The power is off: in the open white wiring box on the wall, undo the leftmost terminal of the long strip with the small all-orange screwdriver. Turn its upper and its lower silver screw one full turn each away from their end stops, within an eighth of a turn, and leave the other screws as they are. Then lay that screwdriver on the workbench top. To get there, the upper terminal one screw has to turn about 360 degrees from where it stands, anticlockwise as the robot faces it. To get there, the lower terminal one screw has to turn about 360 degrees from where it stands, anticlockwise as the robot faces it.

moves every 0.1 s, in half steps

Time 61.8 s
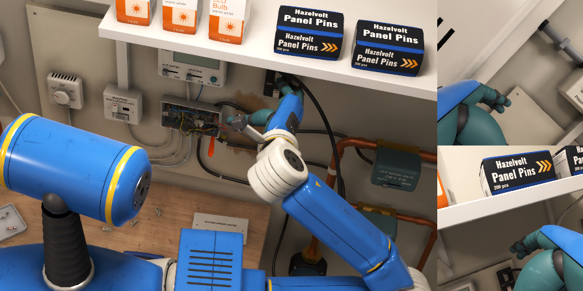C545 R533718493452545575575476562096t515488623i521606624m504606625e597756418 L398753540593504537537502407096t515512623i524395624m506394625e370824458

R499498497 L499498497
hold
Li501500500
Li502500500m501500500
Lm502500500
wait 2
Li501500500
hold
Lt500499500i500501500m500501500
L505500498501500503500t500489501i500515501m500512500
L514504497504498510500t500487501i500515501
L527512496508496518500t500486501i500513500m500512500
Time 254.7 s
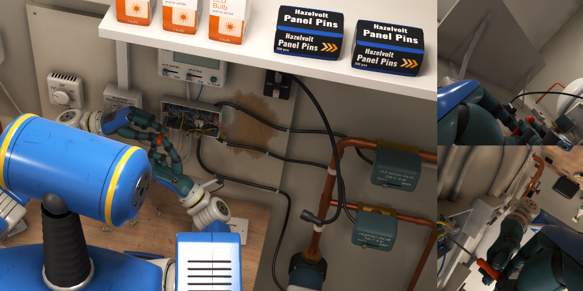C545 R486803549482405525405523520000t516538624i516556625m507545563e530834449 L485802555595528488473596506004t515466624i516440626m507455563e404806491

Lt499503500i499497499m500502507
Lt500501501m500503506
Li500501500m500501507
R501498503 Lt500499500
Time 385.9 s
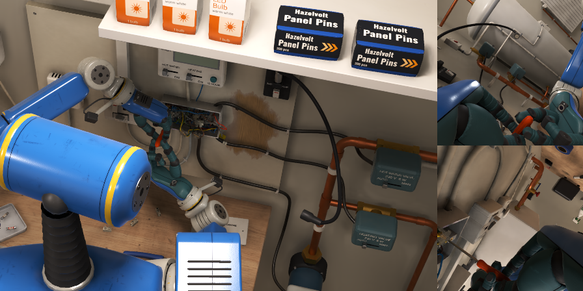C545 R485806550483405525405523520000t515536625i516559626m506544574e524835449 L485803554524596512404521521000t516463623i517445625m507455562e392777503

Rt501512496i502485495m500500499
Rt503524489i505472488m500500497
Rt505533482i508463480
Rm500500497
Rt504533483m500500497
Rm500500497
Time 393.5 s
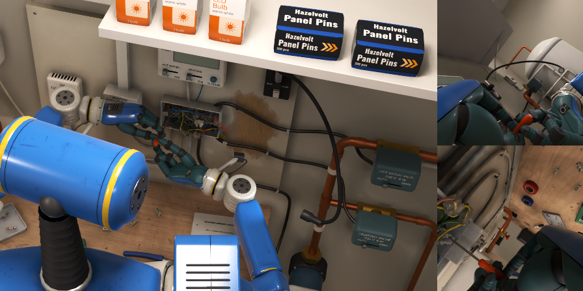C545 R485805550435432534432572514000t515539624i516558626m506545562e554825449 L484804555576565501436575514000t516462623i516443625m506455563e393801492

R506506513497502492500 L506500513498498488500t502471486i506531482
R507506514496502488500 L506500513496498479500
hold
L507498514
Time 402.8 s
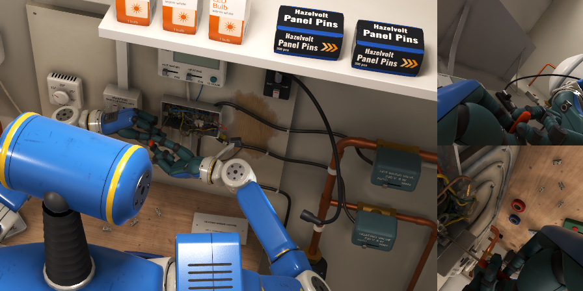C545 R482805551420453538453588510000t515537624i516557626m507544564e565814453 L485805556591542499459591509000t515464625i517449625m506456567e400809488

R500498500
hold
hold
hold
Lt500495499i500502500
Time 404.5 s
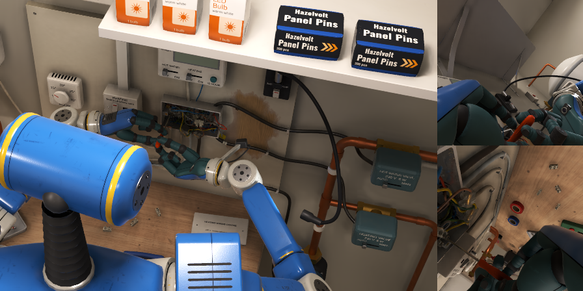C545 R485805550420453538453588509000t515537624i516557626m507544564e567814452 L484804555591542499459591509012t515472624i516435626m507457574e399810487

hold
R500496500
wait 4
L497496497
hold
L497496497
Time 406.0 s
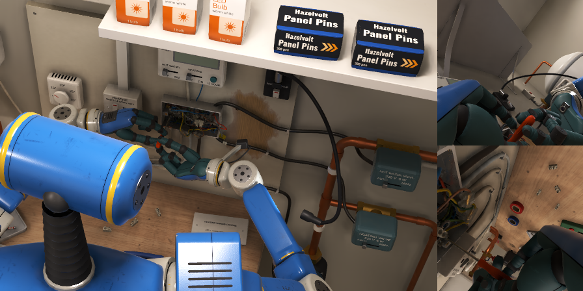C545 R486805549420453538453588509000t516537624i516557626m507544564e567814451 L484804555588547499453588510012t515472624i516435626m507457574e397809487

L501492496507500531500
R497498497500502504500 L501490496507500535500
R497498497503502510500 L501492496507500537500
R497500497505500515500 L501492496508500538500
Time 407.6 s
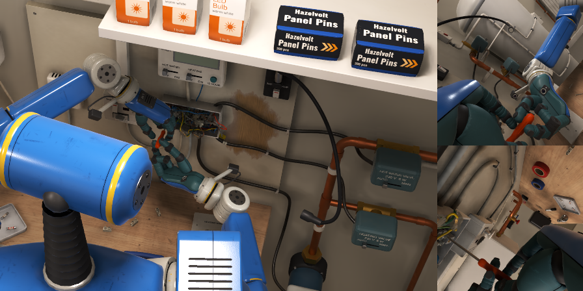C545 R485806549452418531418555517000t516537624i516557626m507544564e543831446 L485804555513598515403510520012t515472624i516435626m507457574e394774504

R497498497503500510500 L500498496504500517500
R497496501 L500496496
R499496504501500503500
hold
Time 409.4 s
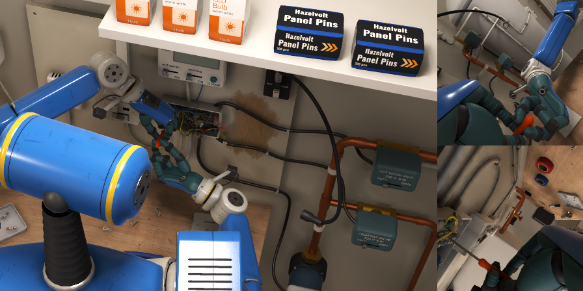C545 R485806550454416531416552518000t515537624i516558626m507544564e540832447 L485804555508598516402504520000t516463624i520443626m507457571e396772504

Lt501483494m500500497
L498498495i499520492m500500497
Lm500500497
Lt500484494i496520491m500500497
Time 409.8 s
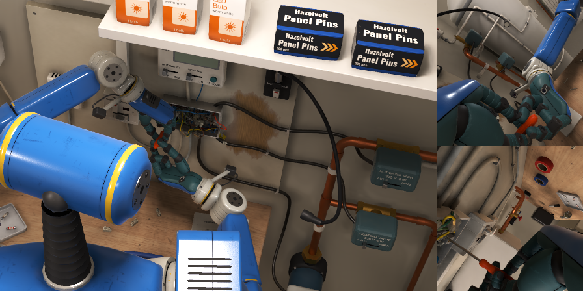C545 R484806550454416530416552517000t512539623i516559626m507544564e540832447 L485803555508598517402505520000t518463624i528445626m507456568e396772504

hold
Rt503506498i502490497 Lt501484494i492520490m500500497
Rt501500500i500499500 L496498499
Rt501497500i500501500 Lt505485494m500499498
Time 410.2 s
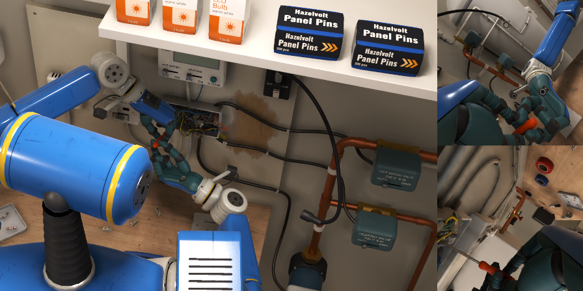C545 R485806550455416531416552518000t512539623i515561627m507544564e540832447 L486804555508598516402505520000t515462624i524444626m507456564e396772504

Rt501495500i500503499 L496498499
R499498497500500504500t501495500i500502499
R497498497502500512500
R495498496504500521500t501495501 Lt506484494m500499499
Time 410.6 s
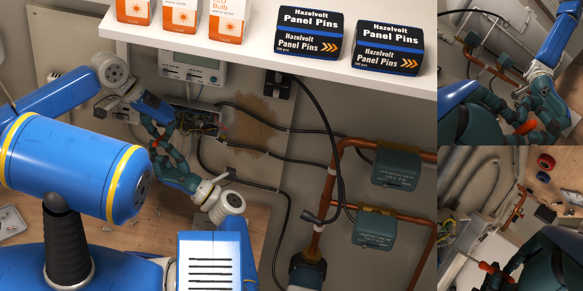C545 R485806550457415531415549518002t512537623i515564626m507544564e539833447 L486804555508598516402504520000t516463624i523445626m507455564e396772504

R493498497507500531500t501495502
R489500496508500538500t501494502 Lt507483494i496520491
R487500495508500540500
R489500496508500538500t502495501
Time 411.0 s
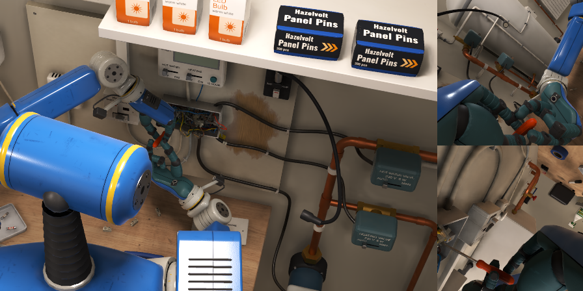C545 R484806549481405525405524520007t513532624i515564626m507544564e527835448 L485804555508598516402504520000t516463624i522445626m507455563e396772505

R491498496507500535500t501499500 Lt508483494i498520491
R491496494506500528500t501501500m500499503
R493496495504500521500i500499500m500499507
R495498496503500514500 Lt508481493i501517493
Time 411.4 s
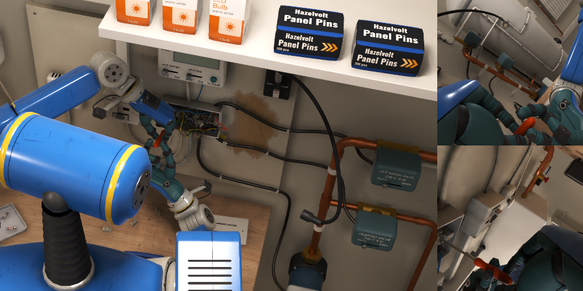C545 R484806549498402522402506521006t514532624i515564626m507543568e518835450 L485804555508598516402504521000t516464624i517445626m507455563e396772504

Rt501500500
Rm500500502
Rm499500502
Rm499500502
Rm500500502
Rm500500502
Rt500505500i500493500m500501502
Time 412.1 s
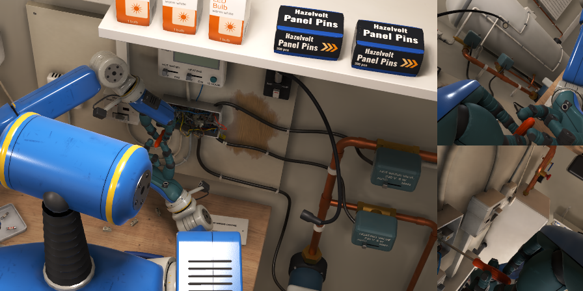C545 R484806549500402521402504521006t515532624i516563626m506543573e516834451 L485804555508598516402504521000t516464624i516445626m507455563e396772504

R501496498
Rt500505500i501493499
Rt500501500i501494500
Rt502512495i503485494m500500499
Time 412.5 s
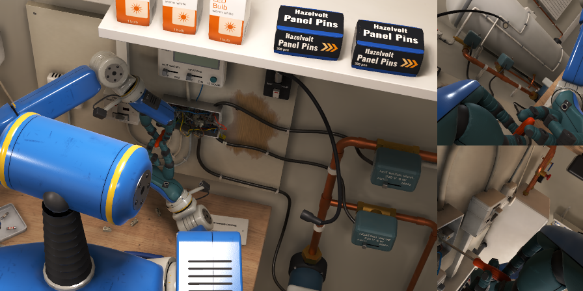C545 R484806549500402521402504521001t515535625i516558627m506544574e516834451 L486804555508598516402504521000t516464624i516445626m507455563e396772505

Rt503525489i505472487m500500497
Rt504535482i507465479
Rt504533483m500500497
Rm500500497
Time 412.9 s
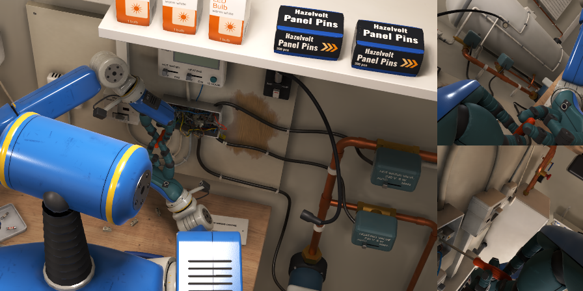C545 R484806549500402521402504521000t515538623i516555626m506544571e516834451 L486804555508598516402504521000t516464624i516444626m507455563e396772504

Rm500500497
Rm500500497
hold
Rm500500497
hold
Rt505532484m500500497
hold
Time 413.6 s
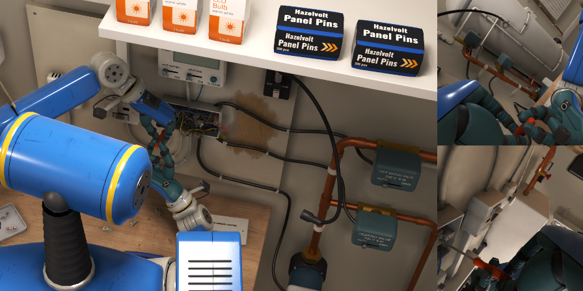C545 R484806549500402521402504521000t515538623i516555626m506544565e516834451 L485804555508598516402504521000t516464624i516444626m507455563e396772504

Rt502517493i503482492m500500499
Rt500500499i500499500m500500501
Rt500498500i500502500
Rt500496500i500503500
Rt500497500i500503499
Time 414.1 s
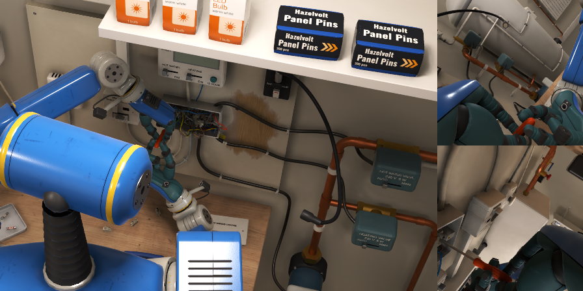C545 R484806549500402521402504521001t515535623i516558626m506544565e516834451 L485804555508598516402504521000t516464624i516444626m507455563e396772504

hold
hold
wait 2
Ri499501500m500500502
R499498497t500500501
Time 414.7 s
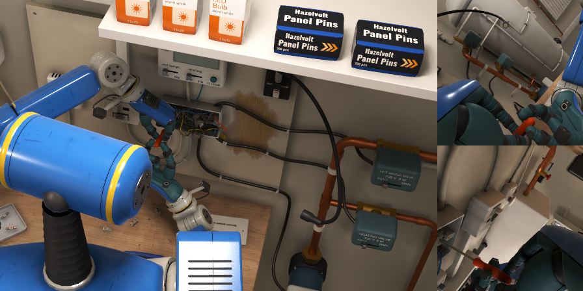C545 R484806549500402521402504521004t515533623i516561625m506544566e516834451 L485804555508598516402504521000t516464624i516444626m507455563e396772504

R499500497i500501500m500498505
Rt500500501
R498498499m500499504
hold
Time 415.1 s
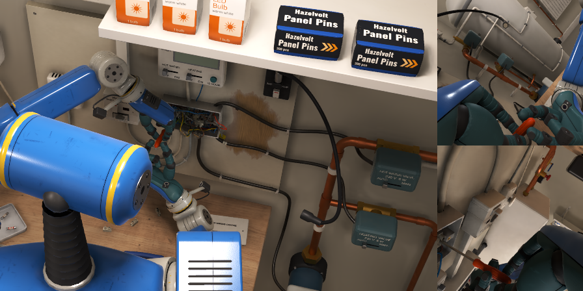C545 R484807549500402521402504521004t515533625i516562625m506542571e516834451 L485804555508598516402504521000t516464624i516444626m507455563e396772504

Rm500500502
Rm500501502
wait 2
R500498496499500493500t500497500i499503500m500501501
R501498496497500486500
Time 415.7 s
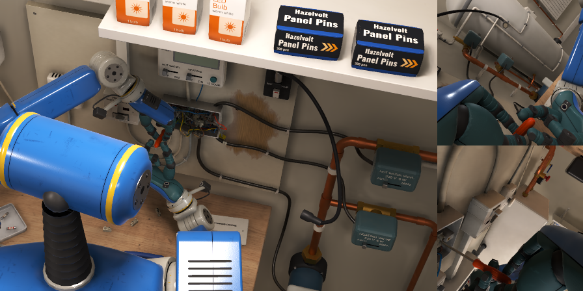C545 R484807549498402522402507521007t515531625i515563625m507543574e517834451 L485804555508598516402504521000t516464624i516444626m507455563e396772504

R504496495495500474500
R506496496494500467500
R506496496493500465500
R506496496493500465500e564496491
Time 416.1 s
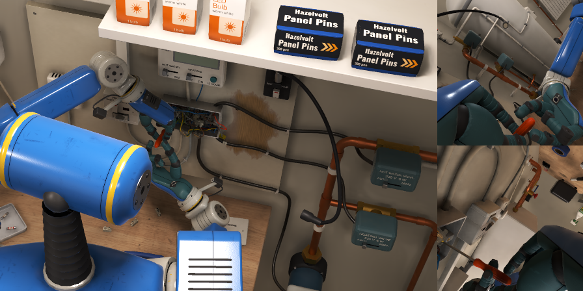C545 R484806549478406526406528520009t514530625i515564625m507544574e525835448 L486804555508598516402504521000t516464624i516444626m507455563e396772504

R504496495493500463500
R506494496493500463500
R505492498493500463500
R503494497493500465500 Lt507481493
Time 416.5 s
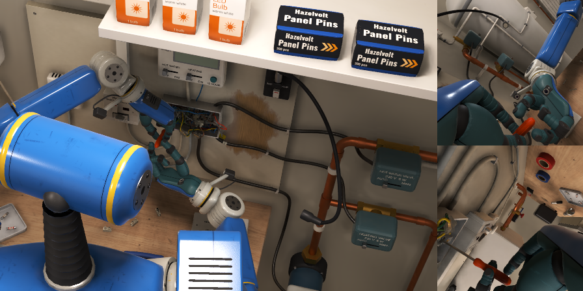C545 R485806549455416531416551518009t514530625i515564625m507544574e538833446 L486804555508598516402504521000t516464624i516444626m507455563e396772504

R503494497494500467500
R501494496494500472500
R501492496496500477500
R499494497498500484500
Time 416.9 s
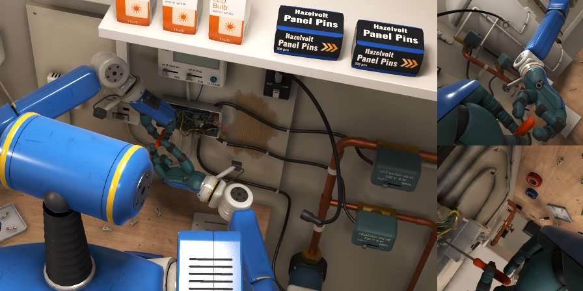C545 R485806549441426534426566516009t514530625i515564625m507544574e549829446 L486804555508598516402504521000t516464624i516444626m507455563e396772504

hold
R496498499499500497500
hold
R497496497
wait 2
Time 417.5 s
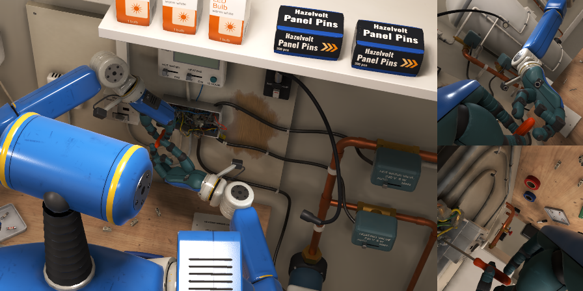C545 R485806549440428534428567516009t514530625i515564625m507544574e551828446 L486804555508598516402504521000t516464624i516444626m507455563e396772504

hold
hold
hold
R496498499
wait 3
R496496494 L496496494
R495496491 L496496490
R494498489 L494496489
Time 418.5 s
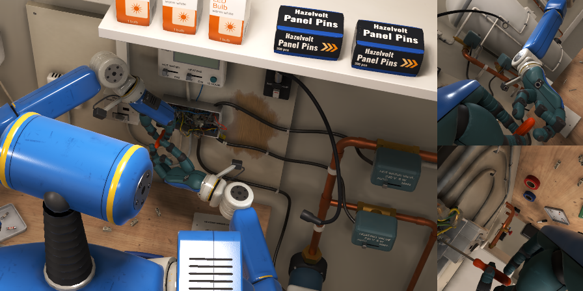C545 R485806548440428534428567515009t514530625i515564625m507544574e551828446 L485804554508598516402504521000t516464624i516444626m507455563e396772504

R494498489 L494496489
R490498492 L492498493
R489498496 L489500496
hold
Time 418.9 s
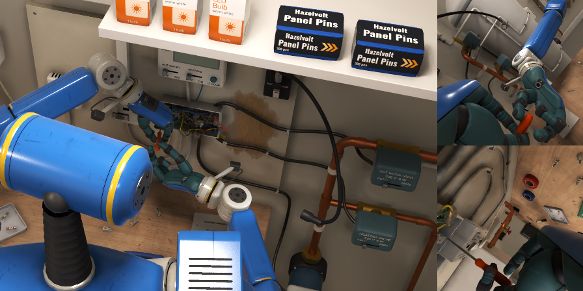C545 R483806547440428534428567515009t514530625i515564625m507544574e550829445 L484804553508598516402504521000t518464624i516444626m507455563e394772504

L494498500
hold
Lt504482493i503517493
hold
hold
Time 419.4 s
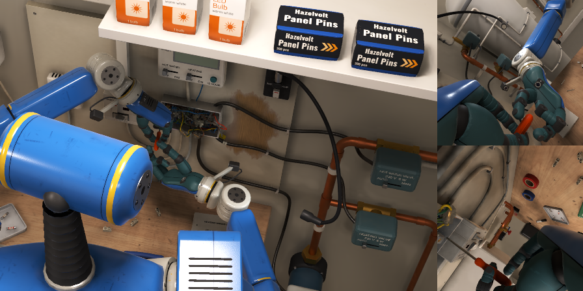C545 R483807547440428534428567515009t514530625i515564625m507544574e550829445 L484804553508598516402504521000t518464624i516444626m507455563e394773504

hold
hold
L495496496
Lt503482493
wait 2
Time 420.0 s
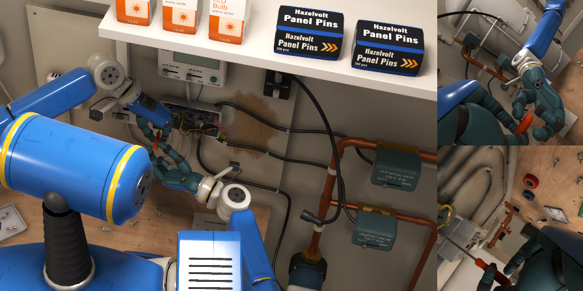C545 R483807547440428534428567515009t514530625i515564625m507544574e550829445 L484804553508598516402504521000t517464624i516444626m507455563e393773504

R496498499502500505500
R496500499503500514500
R494502498506500524500
R494502498507500531500
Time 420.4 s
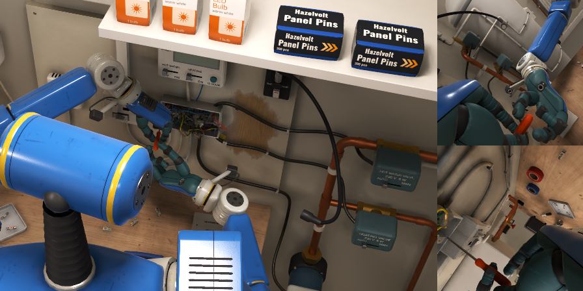C545 R483807547446423533423561517009t514530625i515564625m507544574e546831444 L484804553508598516402504521000t517464624i516444626m507455563e393773504

R492500499507500535500
R492500499507500537500
R492500499507500535500
R492500499507500535500
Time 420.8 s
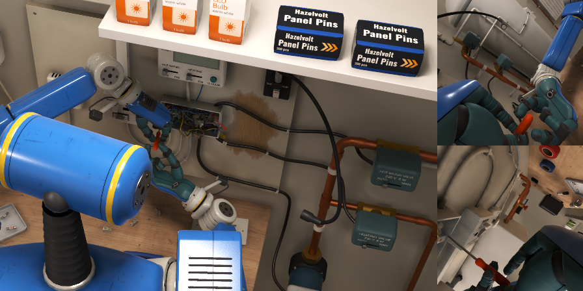C545 R483807547469409528409537519009t514530625i515564625m507544574e532835445 L484804553508598516402504521000t517464624i516444626m507455563e393773504

R494498500507500535500 Lt502482493
R494498498507500535500
R494498498508500533500
R494498498506500528500
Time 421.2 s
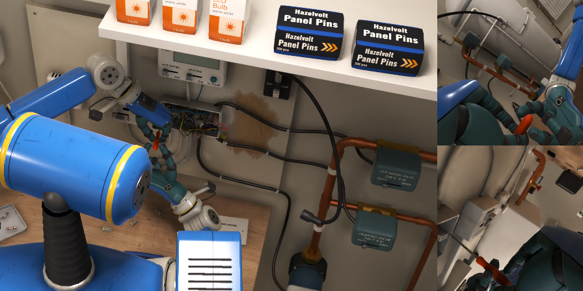C545 R483807547491403523403514521009t514530625i515564625m507544574e521836447 L483804553508598516402504521000t517464624i516444626m507455563e393773504

R494498498504500521500
R496498499502500516500
R499496497503500510500
R499496497
